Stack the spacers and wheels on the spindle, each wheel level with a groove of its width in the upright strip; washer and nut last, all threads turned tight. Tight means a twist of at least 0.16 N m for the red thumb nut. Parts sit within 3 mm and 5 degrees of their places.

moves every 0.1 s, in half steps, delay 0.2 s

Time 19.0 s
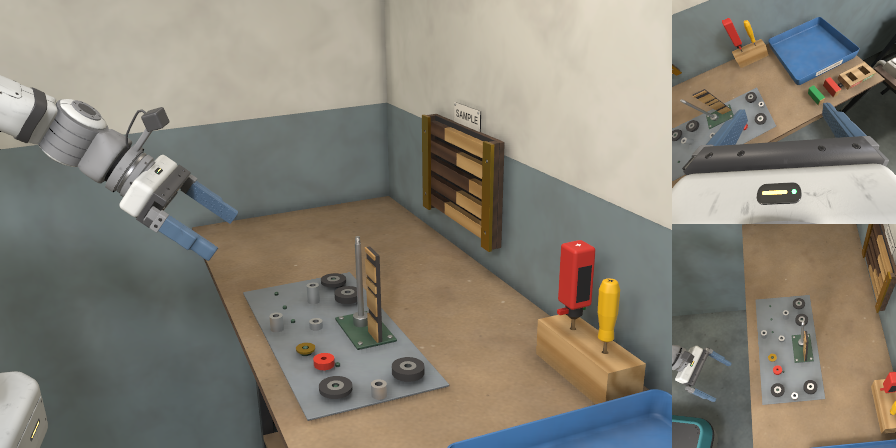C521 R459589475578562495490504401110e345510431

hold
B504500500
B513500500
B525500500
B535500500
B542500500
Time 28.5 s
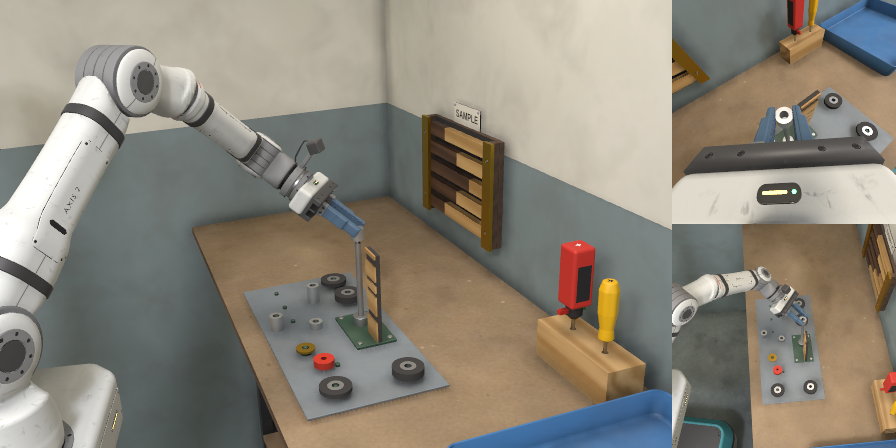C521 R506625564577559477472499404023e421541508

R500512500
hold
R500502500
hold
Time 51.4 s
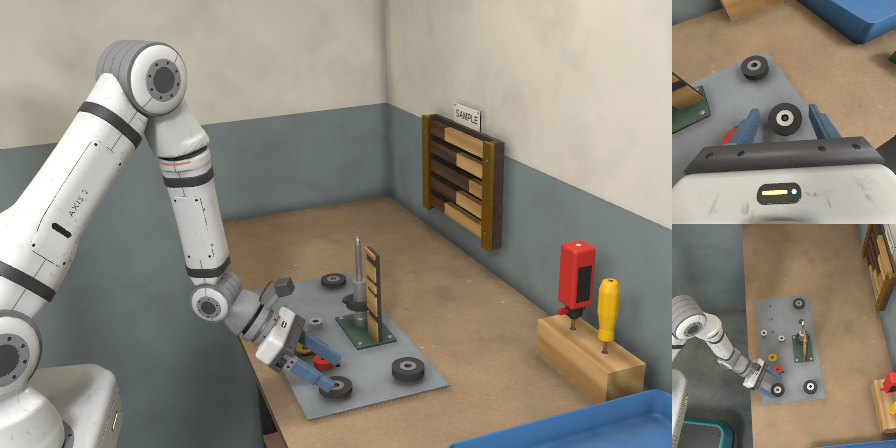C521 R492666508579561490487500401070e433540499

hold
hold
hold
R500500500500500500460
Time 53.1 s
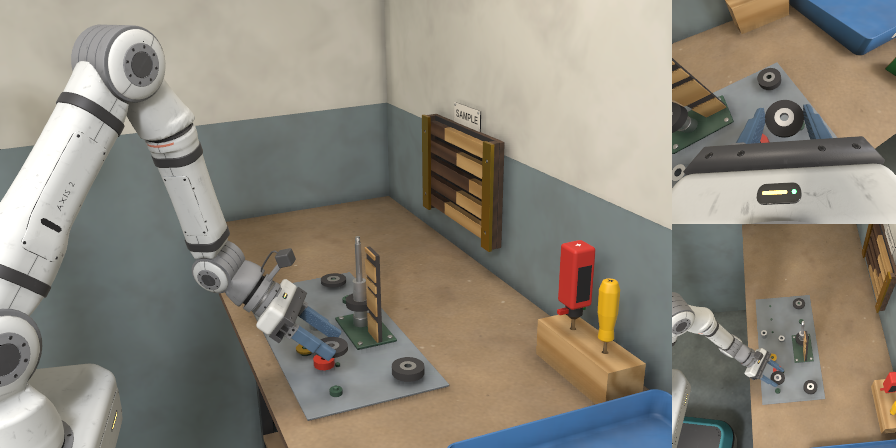C521 R493654516578561487484500401055e426533496

R512420585500508500500
R518424587500508500500
R524428588500506500500
R530432588500506500500
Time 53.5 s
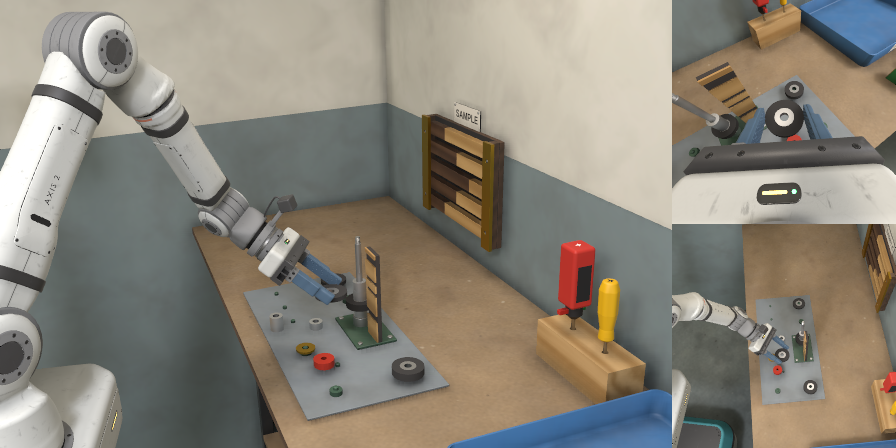C521 R494638533577561483479500402055e418529494

R536438587500506498500
R541446585500506498500
R537466577500504500500
R532490564502504500500
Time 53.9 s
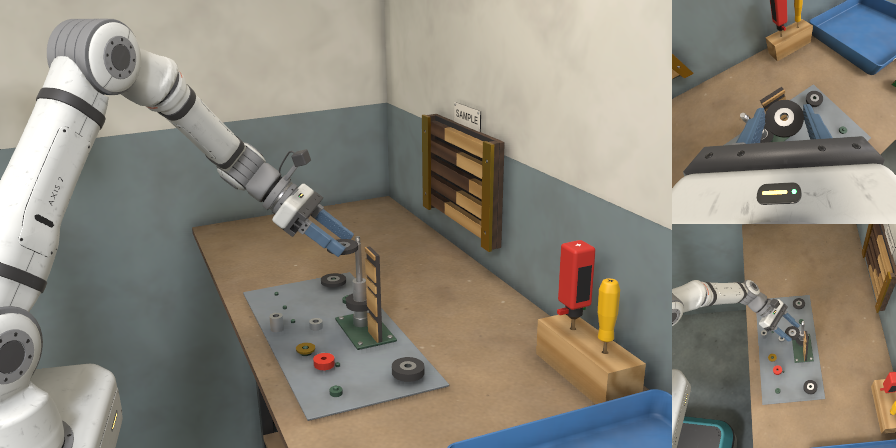C521 R500624551577561479474500403055e417531498

R521512547
R512520529500500498500
R503516512
R502508504
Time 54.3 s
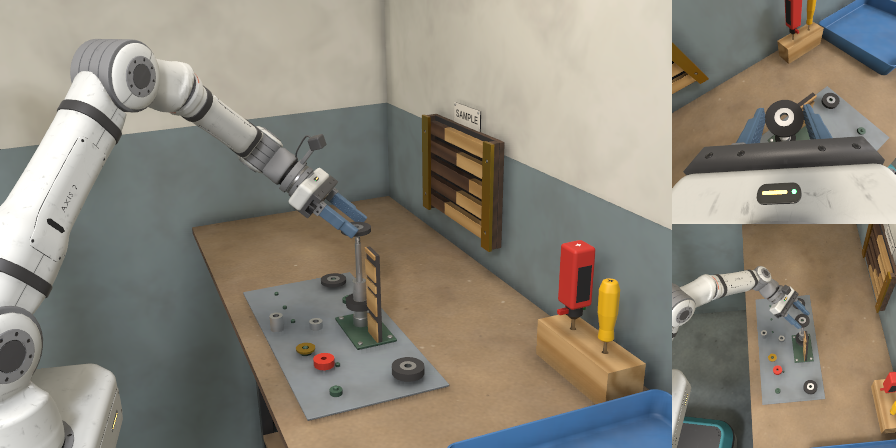C521 R506623563576561478472500404055e421539506

hold
R500500500
hold
hold
R500506500
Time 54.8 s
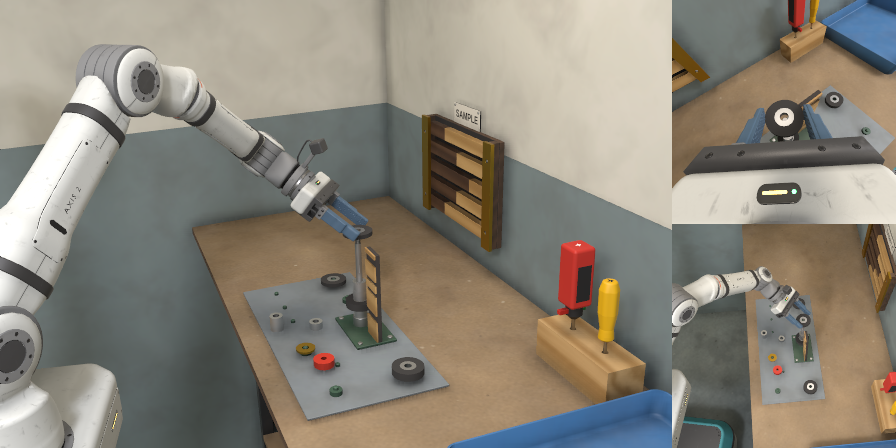C521 R506625564576561478472500404055e422541508

R500514500
R500520498
R498524500
R498528500
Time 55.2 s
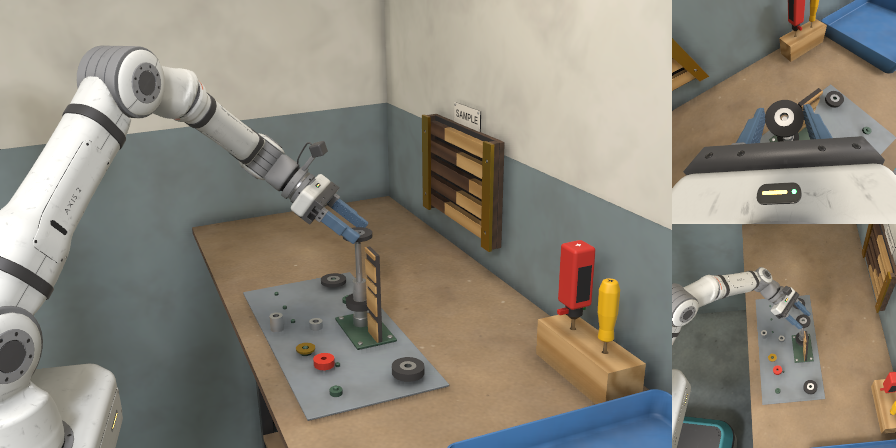C521 R506627564576561478472500404055e422541508

R500534500
R500550500
R500566500
R500570500
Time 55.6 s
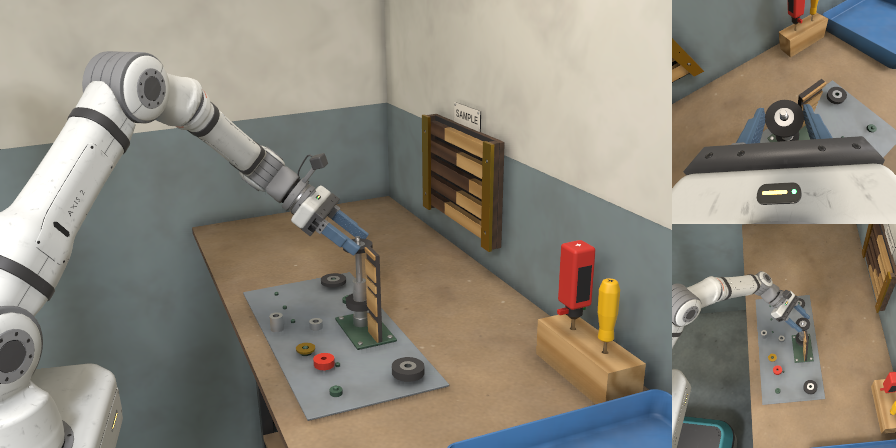C521 R506633564576561478472500404055e423544510

R500562500
R500544500
R498530500
R498514500
